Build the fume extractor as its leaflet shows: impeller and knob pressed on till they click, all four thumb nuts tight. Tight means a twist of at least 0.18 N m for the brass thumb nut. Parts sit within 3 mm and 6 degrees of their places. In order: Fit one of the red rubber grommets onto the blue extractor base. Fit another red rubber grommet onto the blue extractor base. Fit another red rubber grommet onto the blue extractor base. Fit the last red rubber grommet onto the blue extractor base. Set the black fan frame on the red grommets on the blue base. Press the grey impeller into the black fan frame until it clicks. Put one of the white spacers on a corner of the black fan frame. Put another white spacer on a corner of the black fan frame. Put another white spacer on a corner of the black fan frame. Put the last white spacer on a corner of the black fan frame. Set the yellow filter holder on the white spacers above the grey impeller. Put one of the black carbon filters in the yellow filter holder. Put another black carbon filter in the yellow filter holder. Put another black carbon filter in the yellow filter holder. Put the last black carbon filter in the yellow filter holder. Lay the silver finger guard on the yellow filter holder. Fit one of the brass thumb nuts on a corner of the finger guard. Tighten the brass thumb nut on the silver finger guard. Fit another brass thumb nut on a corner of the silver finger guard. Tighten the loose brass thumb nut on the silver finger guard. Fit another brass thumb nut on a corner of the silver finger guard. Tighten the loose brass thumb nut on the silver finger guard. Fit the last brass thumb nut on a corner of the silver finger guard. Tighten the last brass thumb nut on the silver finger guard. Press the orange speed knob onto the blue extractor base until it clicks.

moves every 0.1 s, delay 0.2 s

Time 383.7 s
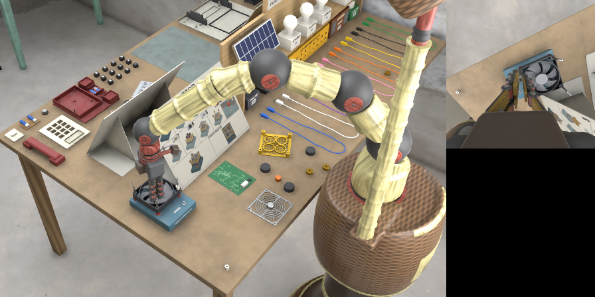C545 R447845549500600500449500586008e536717546

R502508500
R501518500
R501523500
R502520500
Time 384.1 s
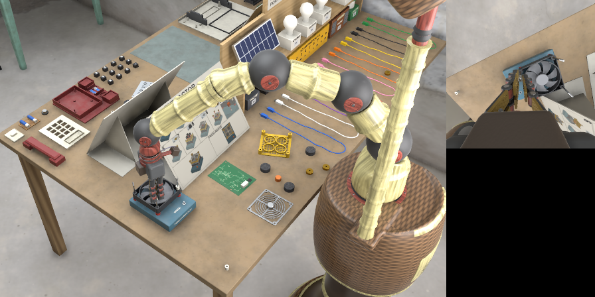C545 R447848549500600500449500586008e535718546

R502514500
R502507500
hold
hold
